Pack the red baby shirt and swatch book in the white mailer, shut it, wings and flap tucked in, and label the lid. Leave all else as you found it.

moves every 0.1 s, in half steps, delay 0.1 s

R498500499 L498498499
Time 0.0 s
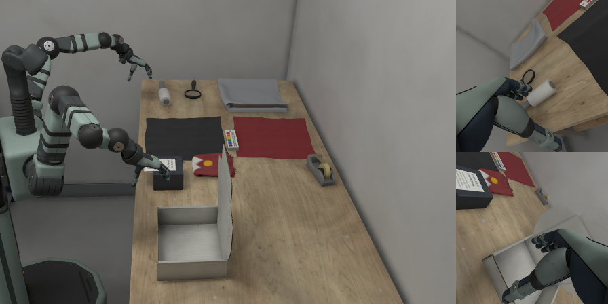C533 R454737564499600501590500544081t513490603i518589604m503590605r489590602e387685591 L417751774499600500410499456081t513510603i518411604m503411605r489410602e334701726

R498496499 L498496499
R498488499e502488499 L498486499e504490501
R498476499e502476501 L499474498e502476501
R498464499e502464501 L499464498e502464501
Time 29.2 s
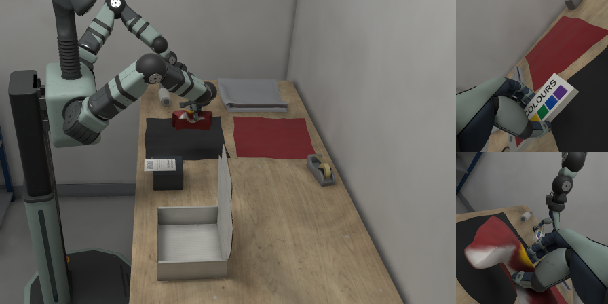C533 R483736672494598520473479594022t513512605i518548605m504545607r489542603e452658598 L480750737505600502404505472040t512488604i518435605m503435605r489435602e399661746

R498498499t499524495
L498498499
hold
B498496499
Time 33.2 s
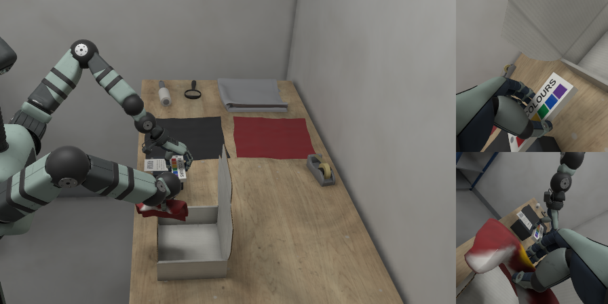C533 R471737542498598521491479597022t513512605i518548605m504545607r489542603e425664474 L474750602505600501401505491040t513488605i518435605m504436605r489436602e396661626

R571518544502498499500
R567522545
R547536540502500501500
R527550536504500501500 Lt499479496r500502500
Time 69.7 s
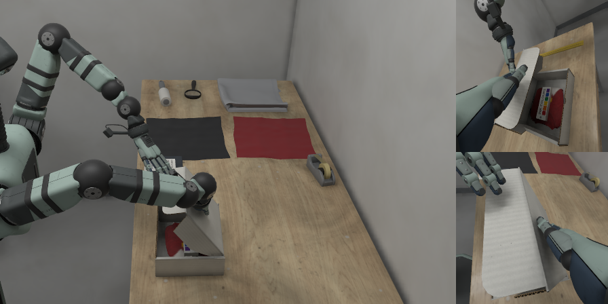C533 R482741528442582501553536577025t546587563i522621581m504629586r486622582e433676482 L452728561491600497421495561025t546413563i523380581m503371586r485378582e381641603

L494506487510508499500
R496498501 L497502497
hold
Ri500499501
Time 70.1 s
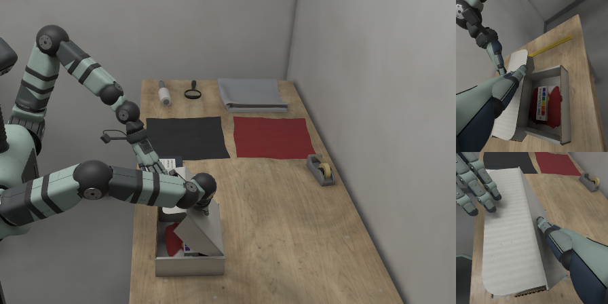C533 R482741528442582501553536577026t547587563i523621581m504629586r486622582e433676482 L451730558492599507425490566025t546413563i523380581m503371586r485378582e382640597

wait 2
Ri501499501 L498498499
R493498498i501498501
L498496499
Ri500498502
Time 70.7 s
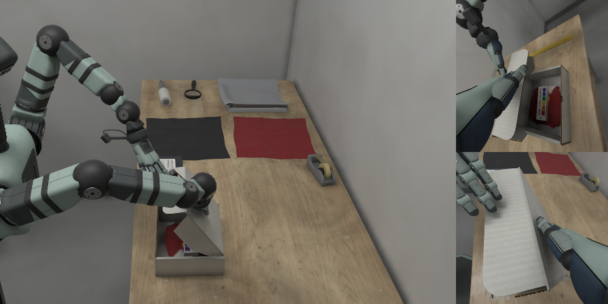C533 R482741528442582501553536577025t547587563i523621581m504629586r486622582e433676482 L451729558492599507425490566025t546413563i523380581m503371586r485378582e382640597

Ri500501500 L496498499
hold
R496500499i500499501 L498502501
R492502500499500498500i500498502 L496508501500502500500
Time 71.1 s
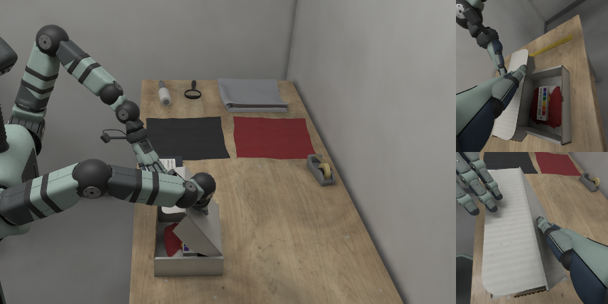C533 R481741528442582501553536577026t547587563i523621580m504629586r486622582e432675482 L451729558492599507425490566025t546413563i523380581m503371586r485378582e382640597

R485506500499502496500 L492516502
R478510502501504496500t499500500i500498502 L489526505500504500500
R473512501501504496500 L487532506500504500500
R473512500499504496500i500498503 L487536506500504500500
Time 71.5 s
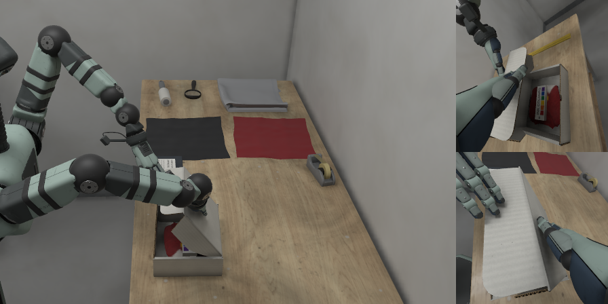C533 R479743528445583503556534576025t546587562i523621581m504629586r486622582e429670483 L450734559492599507427490567025t546413563i523380581m503371586r485378582e384641598

R475514499498502494500t501500500 L489538505500504500500
R477516500500502492500 L489542505
R477518500502500491500i500498502 L488546503500502500500
R477522498501500489500 L488552501
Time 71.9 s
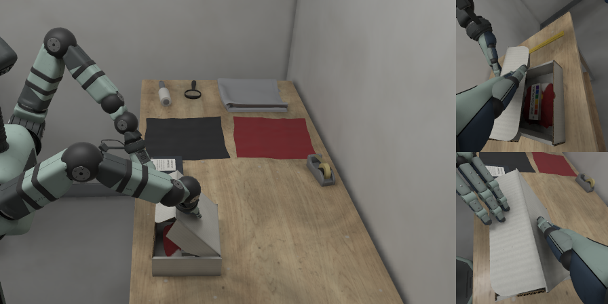C533 R474746529449586505559531574025t547587562i522621581m503629585r486622582e425665486 L448742560493599507429490569025t546413563i523380581m504371586r487378582e389644599

R479524498500500487500 L491552498
R480522497500500487500i501498502 L496548499r497500501
R485520498499498490500 L500542500
R487520498500498492500 L502536499
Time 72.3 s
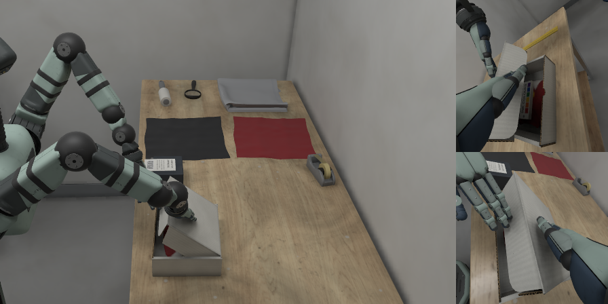C533 R471750528456590505562526574025t547587562i522620581m503630585r486622582e423662489 L446751560493600507429490570025t546413563i523380581m503371586r488378581e394647599

R487518498500498492500 L504532499r495500500
R487518498500500494500i501499502m501498502 L504528499
R487518500500500494500 L504526501r494499498
R487518500500498492500 L504522501r494499498
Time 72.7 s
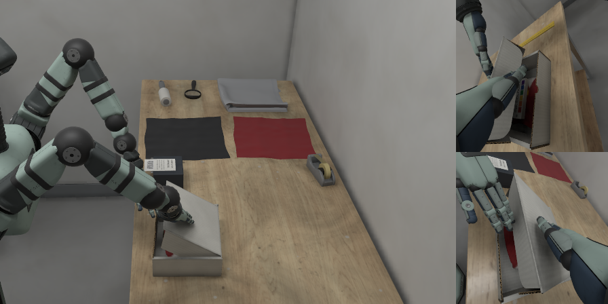C533 R469754528462592506563521574026t547587562i522621581m503630584r486622582e421660492 L446758560493599507429490570025t546413563i523380581m503371586r488379584e400650598

R489520499498498492500i501496504m501497503 L504520501r493499498
R489520499498500494500i501495504 L504518501
R489518499500500494500i501496503m501497504 L502516501r493497495
R489518499500498494500i501499500m501498503 L502514501
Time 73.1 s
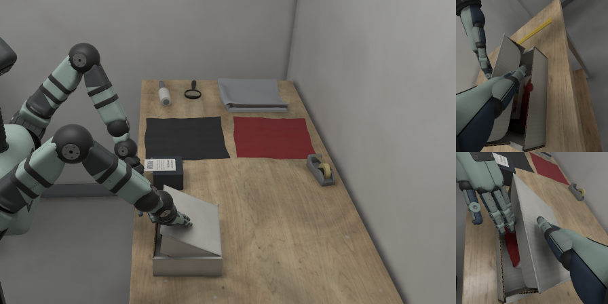C533 R468758528468595506565517574025t547587562i523620582m504630584r486622582e420660494 L447763560492599507430490570025t546413563i523380581m503371586r487381586e404653598

R489516499499498496500m501497504 L502512501r493496494
R489518499499498496500 L502510501r494496493
R491516498499500496500i500500501m500496505 L500510500r494496492
R492516500499500496500i500500501m500495506r499500500 L498508501r494496492
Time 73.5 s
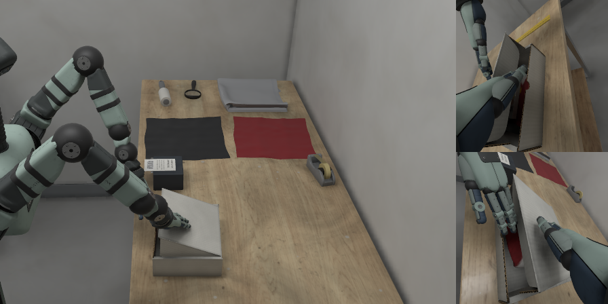C533 R466761528473596507565513575026t547587562i523620581m504631583r486622582e420660495 L446767560492599507430489570025t546413563i523380581m503371586r485382586e406655598

R492516500499498496500 L496504501
R492518500497498497500i500498502m500494507 L490498503r496497494
R491520498498498499500r500500499 L483492507r497495493
R492520500498500499500m501493508 L473484514r498495494
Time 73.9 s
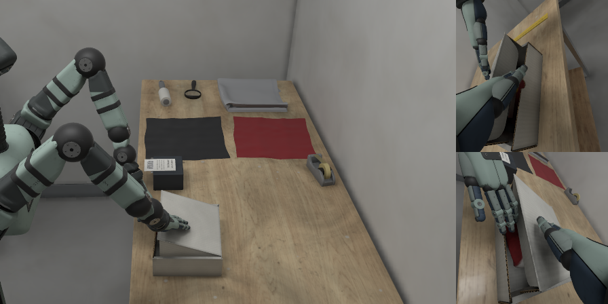C533 R466763528478597507566509575026t547587562i523621581m503631583r485623581e420660496 L445768560492599508430489570025t546413563i523380581m503371586r483381582e407656598

R491522498497500497500i500498502r500500499e510510499 L473476522496496495500r498494493
R491526498496498495500i499498502r500500499e513510494 L488464539493494492500r498496495
R491528498498498494500i499498502m501493507e513514494 L508452556490492486500e448488578
R492530500498500494500i500500501r500500498 L526444576484490482500r497497497e433498599
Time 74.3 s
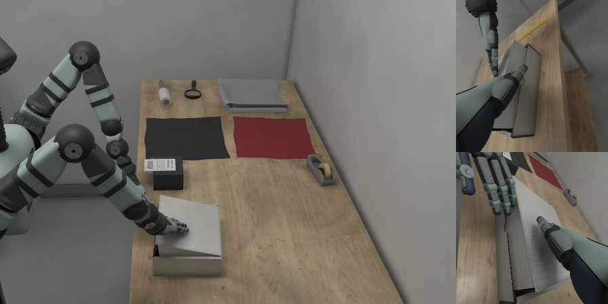C533 R465767528483598507566506575025t547587562i523619582m504630584r485621583e421661496 L440764565494600505428492569025t546413563i523380581m503371586r485379579e401653604

R494528500500500492500i500502499r500501497 L528446588481488478500r502501503
R494526500500500492500m500495505r499501496 L523454593478488475500
R496524499498500494500r499502496 L512468592478488473500
R496524499499500496500i500501498m500496505r499502495 L499488590478486473500r501502503
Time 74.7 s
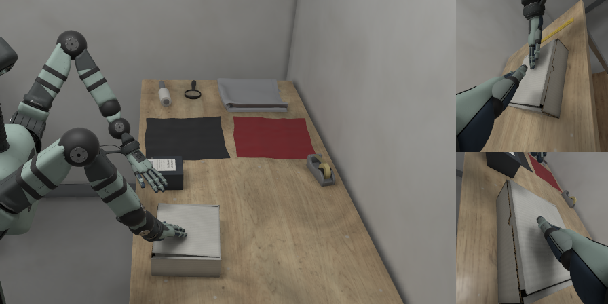C533 R465772528490599508567501575025t547587562i522620582m504628586r485621583e423664496 L446754582510599492423512563025t546413563i523380581m503371586r484377579e386654625

R498520499499500496500r500501499 L487506583478486473500r501502503
R498512499m500496504r501498503 L476520576478488473500e445568570
R498504499i500501499m500496504r501498503 L468524568478488473500r501500501e464556548
R499492498i500502498r500500501 L462526561478486473500e478556538
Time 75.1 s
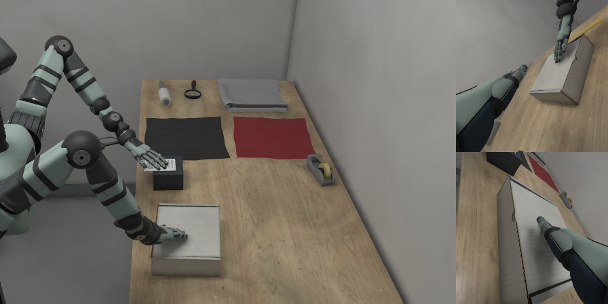C533 R464775528494600508567498574025t547587562i522620583m503629586r485621582e424666497 L444754602533591475423541550025t546413563i523380581m503371586r485379582e369670646

R501476496i500501498 L460522557478486473500e476564538
R500460494497498503500i500502498 L461514553478486473500e465568537
R509450487496494501500i500500499m500501499 L464504548478486473500
R527454469494484500500m500503497 L469498542478486473500
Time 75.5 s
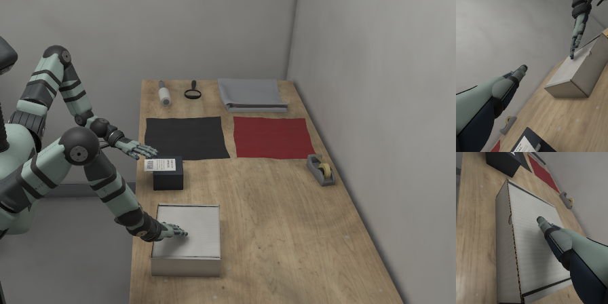C533 R465769528493600506566500575024t547587562i522621581m504625590r485622582e421661496 L437758614552578465429562533025t546413563i523380581m503371586r486379582e362683654

R547462453491474498500i500499501m500503496 L477494542478486473500
R560470441489468499500 L483496540476486474500
R565472435487466500500 L483502540475488472500
R563472436487464498500 L479508542477488471500
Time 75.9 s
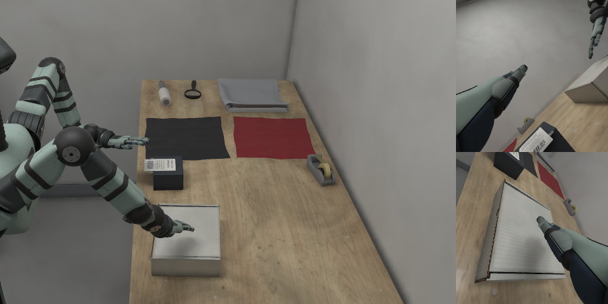C533 R473763519493600500553504585025t547587562i522621581m504628586r485622582e422661490 L434757622568562460439578516025t546413563i523380581m503371586r486379582e358693657

R558474442489466497500 L479512542478488475500
R544480452491474496500 L482512532484490480500
R529486464493482498500 L489510520488492487500
R513492482 L496506507494496493500
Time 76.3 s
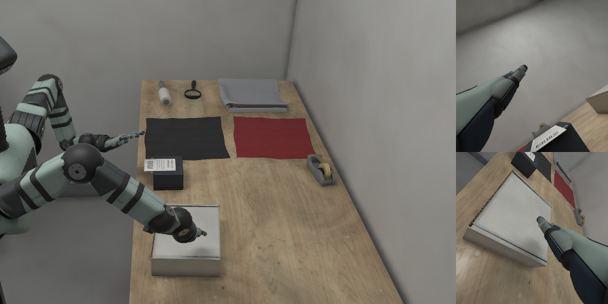C533 R486758507496599490532511594025t547587562i522620581m504628585r485622582e428667483 L431758631581542458453589499025t546413563i523380581m503371586r486379582e353710658

hold
hold
hold
L497498497
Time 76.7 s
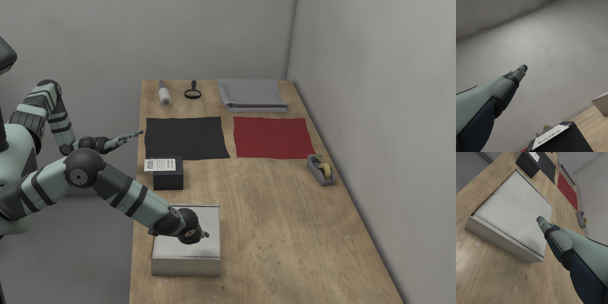C533 R488757505496599489528512595025t547587562i522620581m504628585r485622582e429668481 L430759632583538458456590495025t546413563i523380581m503371586r486379582e352714658

R499498498
R501498498
hold
R498500499
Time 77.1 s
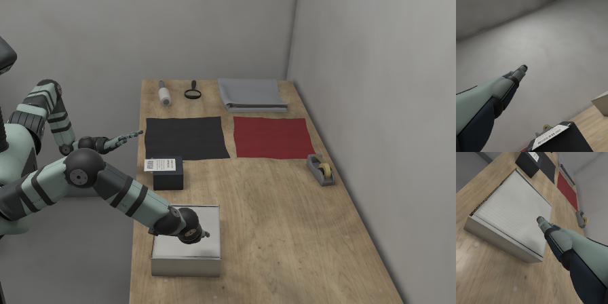C533 R488757505497599489528512595025t547587562i522620581m504628585r485622582e429668481 L430759632583538458456590495025t546413563i523380581m503371586r486379582e352713658

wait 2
Lt501500500
Lt512510505i499505506m501503503r500503503
Lt519532520i498513513m501513511r500523515
Lt508557534i497525520m502527517r503566513
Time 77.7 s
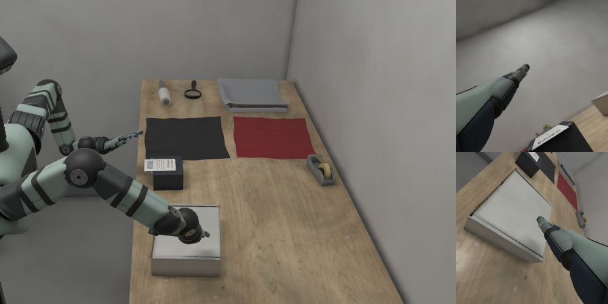C533 R488757505497599489528512595025t547587562i522620581m504628585r485622582e429668481 L430759632582538458456590495030t558423569i522384587m504376590r486385588e352713658

Lt476574537i498526517m501530515r506581480
Lt451569523m501525508r506558458
Lt456545508r503522462
Lt475522498
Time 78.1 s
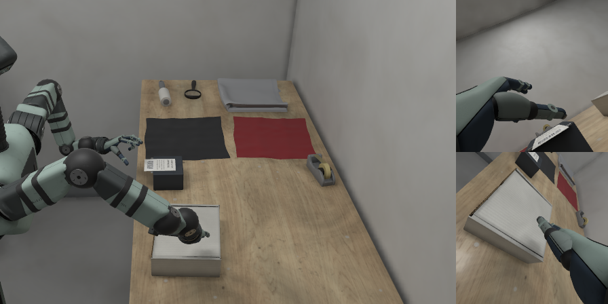C533 R488757505497599489528512595025t547587562i522620581m504628585r485622582e429668481 L430759632582538458456590495080t523502606i520410604m505408605r492466561e352713658

Lt490509497r500501495
L499500498t496497500i500503501m500503500r500500498
L500502500t498492501i500506501m500507500
L502506499t499489501i500509501m500509500
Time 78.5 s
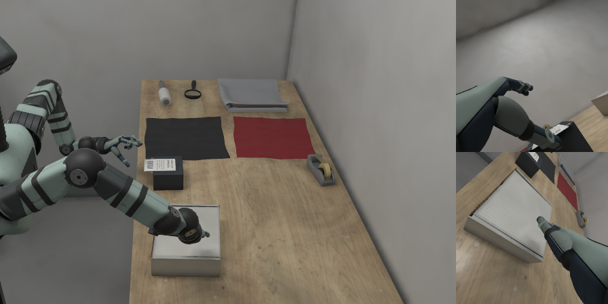C533 R488757505497599489528512595025t547587562i522620581m504628585r485622582e429668481 L430759632582538458456590495081t513507604i520412605m505411605r492466556e352714658

L506512500t500489500i500510500m500510500
L510516499t500489500i500510500m500511500
L510518499t500489500i500510500m500511500
L510518499t500489500i500510500m500511500
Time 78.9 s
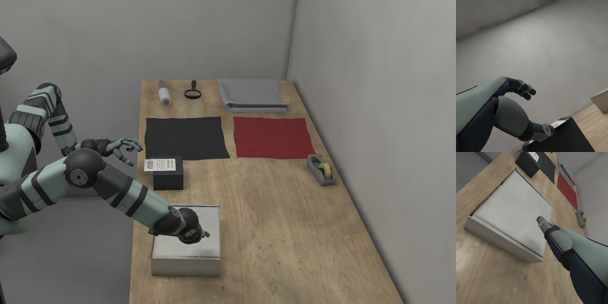C533 R488757505497599489528512595025t547587562i522620581m504628585r485622582e429668481 L433763632583538458456590495053t513492605i520427605m505426605r492466556e351718658

L510518499t500493500i500511500m500511500
L513516500t500496500i500505500m500507500
L515514500t500497500i500505500m500505500
L516510499t500497500i500504500m500504500
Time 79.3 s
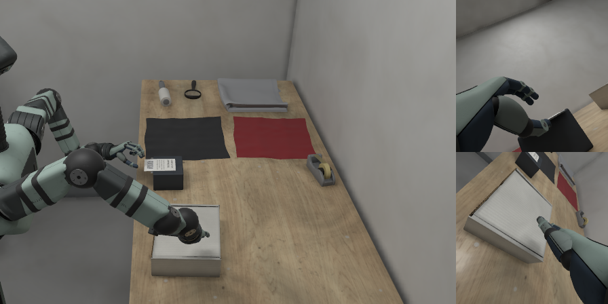C533 R488757505497599489528512595025t547587562i522620581m504628585r485622582e429668481 L435767633583538458456590495036t513485605i520436605m505436605r492466556e351722657

L519506501m500502500r500500499e494522495
L519504501t500501500i500501500m500500501r500501500
L519504501t499500500m500500501r500501500
L521500500t500498500i500503500m500502500r500500501
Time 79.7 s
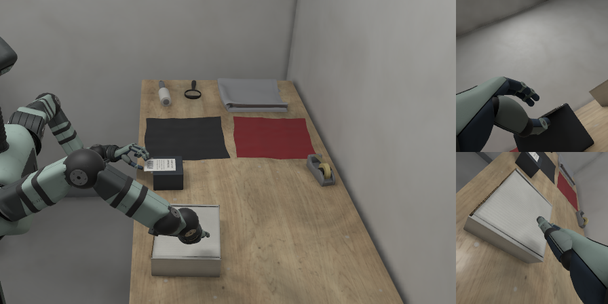C533 R488757505497599489528512595025t547587562i522620581m504628585r485622582e429669481 L440768633583538458456590495032t513483605i520439605m505438606r492467555e350726656

L516500499t500495500i500505500m500506500r500499500
L510500499t500495500i500505500m500506500
Lt500495500i500506500m500506500
Lt500495500i500506500m500506500e491508496
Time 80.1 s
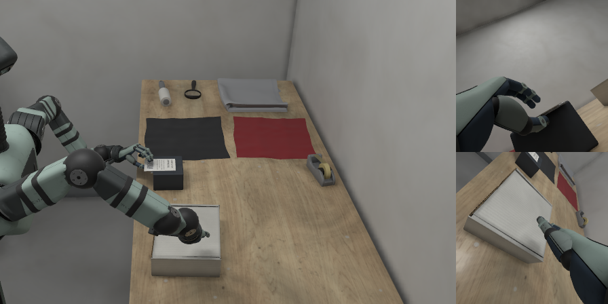C533 R488757505497599489528512595025t547587562i522620581m504628585r485622582e429669481 L443769633583538458456590495022t513479605i520444605m505444606r492466555e351728656

Lt500496500i500506500m500506500
Lt500496500i500506500m500506500
Lt500495500i500506500m500506500
Lt500495500i500506500m500506500
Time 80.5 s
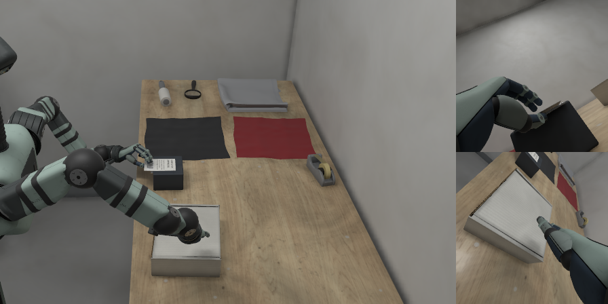C533 R488757505497599489528512595025t547587562i522620581m504628585r485622582e429668481 L443769633583538459456590495010t513474605i520451606m505451606r492466555e349729655

Lt500495500i500506500m500506500
Lt500495500m500504499
Lt500495500
Lt500498499i499502499m500503498
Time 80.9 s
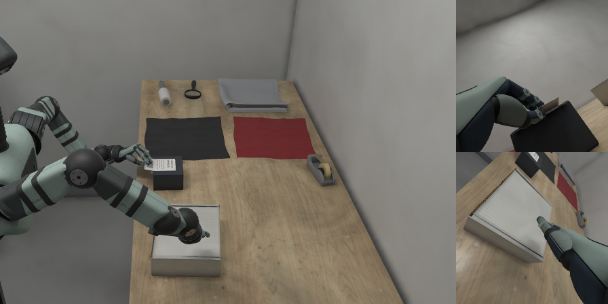C533 R488757505497599489528512595025t547587562i522620581m504628585r485622582e429668481 L443769633583538459456590495000t513469605i520457606m505456606r492466555e349729655

Lt500494498i499504499m500505498r500500499
Lt501490496i498506498m499507497r500500497
Lt501488496m499507497
Li499506498m499507497
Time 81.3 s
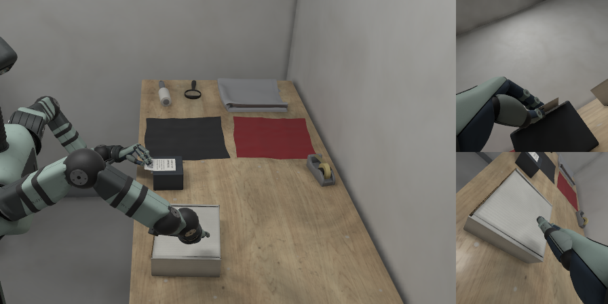C533 R488757505497599489528512595025t547587562i522620581m504628585r485622582e429668481 L443769633583538459456590495000t513468605i519459605m505457606r492466553e349729655

Lr500500498
Lt502488496i499505498r500500498
Lr500500498
hold
Lr500500498
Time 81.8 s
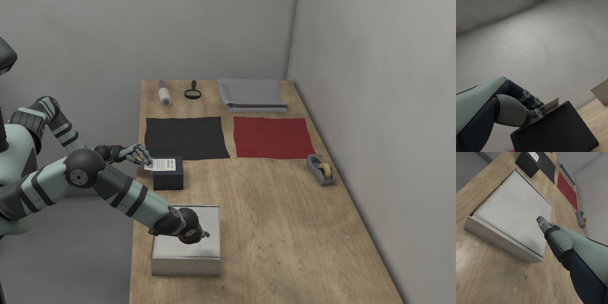C533 R488757505497599489528512595025t547587562i522620581m504628585r485622582e429668481 L443769633583538459456590495000t513468605i520460605m505458606r492466551e349729655

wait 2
Lm499507496r500499498
hold
L497500497
hold
Lr500499499
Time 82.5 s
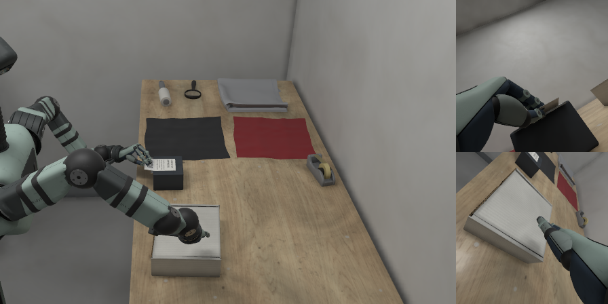C533 R488757505497599489528512595025t547587562i522620581m504628585r485622582e429668481 L443769633583538459456590495000t513468605i520460605m505458606r492465547e349729655

hold
hold
hold
L499498496e491508496
Le484512494
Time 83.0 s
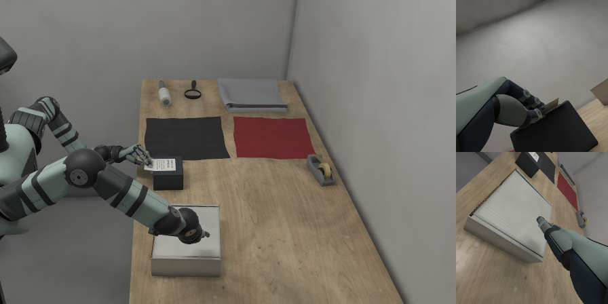C533 R488757505497599489528512595025t547587562i522620581m504628585r485622582e429668481 L443769633583538459456590495000t512468605i520460605m505458606r492464547e349729655

Le479516492
Le479516492
Le476518490
Le476520488
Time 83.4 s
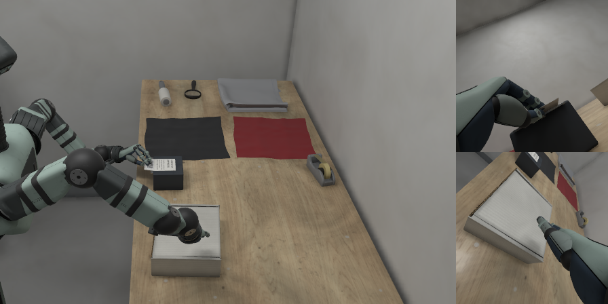C533 R488757505497599489528512595025t547587562i522620581m504628585r485622582e429668481 L443769633583538459456590495000t512468605i520460605m505458606r492464547e345732654

Le475522486
Le472524483
L499494498
L499484498
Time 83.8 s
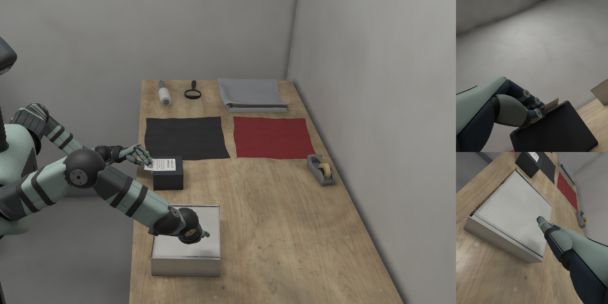C533 R488757505497599489528512595025t547587562i522620581m504628585r485622582e429668481 L443769633583538458456590495000t512468605i520460605m505458606r492464547e338736651

L501472498e500484506
L504460499t503487495m500506497
L506450498
L508442500
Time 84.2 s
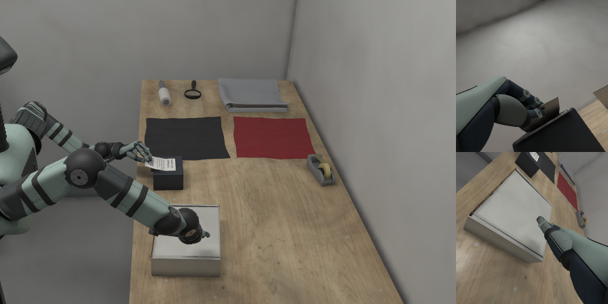C533 R488757505497599489528512595025t547587562i522620581m504628585r485622582e429668481 L444764633582538458456590495000t513468605i520459605m505459605r492464547e338732652

L508434500
L512424499e498456509
L515426487499500498500e488476501
L517436474
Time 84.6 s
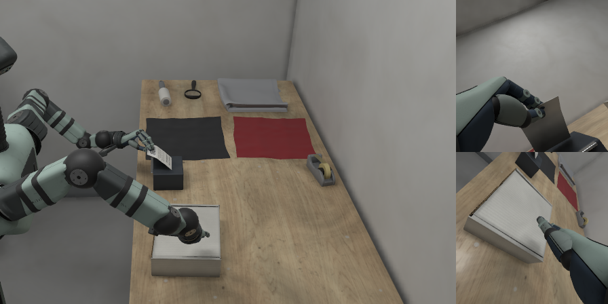C533 R488757505497599489528512595025t547587562i522620581m504628585r485622582e429669481 L447749633582539458456590495000t514467604i520459605m507459605r492464547e339721655

L525454449
L533478420499502498500
L541494403
L542500400502502499500e653440512
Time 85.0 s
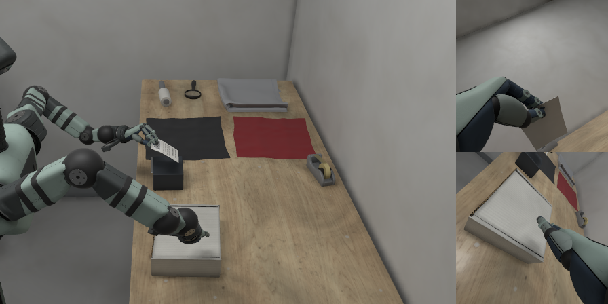C533 R488757505497599489528512595025t547587562i522620581m504628585r485622582e429668481 L452742623583537458457590495000t514467604i520459605m507459605r492464547e344719657

Re504504499 L542502400502504499500e658454494
L541502397
L540498395e625504466
L541496397500502500500e598526463
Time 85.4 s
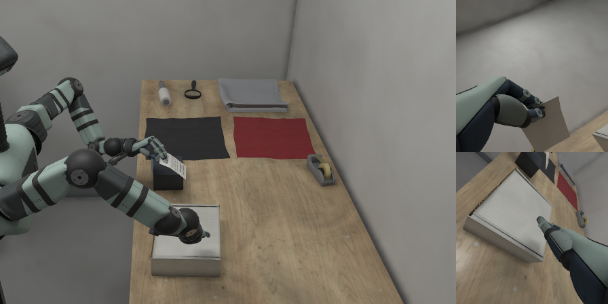C533 R488757505496599489528512595025t547587562i522620581m504628585r485622582e429668481 L462742599582538456457590497000t514467604i520459605m507459605r492464547e381710654

L541496397500504500500e583534461
L539496397e575542457
L539498397499502498500e581538447
L538502395499504498500e577536442
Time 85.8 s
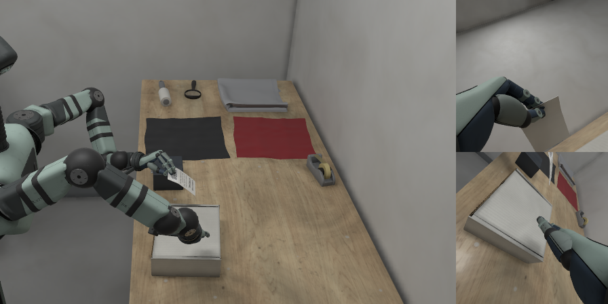C533 R488757505497599489528512595025t547587562i522620581m504628585r485622582e428668481 L471742578581537455457590497000t514467604i520459605m507459605r492464547e398718645

L538502395e570536438
L537506398502502499500e565536431
L532508409502502499500e556528434
L525508428500502500500
